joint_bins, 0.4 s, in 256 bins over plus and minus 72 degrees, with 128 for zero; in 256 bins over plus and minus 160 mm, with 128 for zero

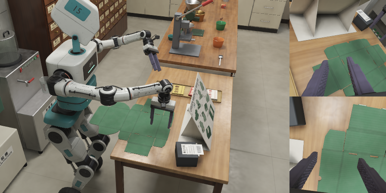R joints 94 12 -93 45 96 -94 -55, 604 -139 928, -6 0 -100, -100 2 6, 90. L joints 27 69 -6 110 102 -71 13, 496 283 1038, 48 -61 -63, -36 -79 50, 41. Torso joints 335. Base. Camera 795 -1432 2033, -18 80 -58, 97 23 2

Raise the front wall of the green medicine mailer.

128 128 128 128 128 128 128 179 152 108 91 121 125 131 97 82 128 128 128 128
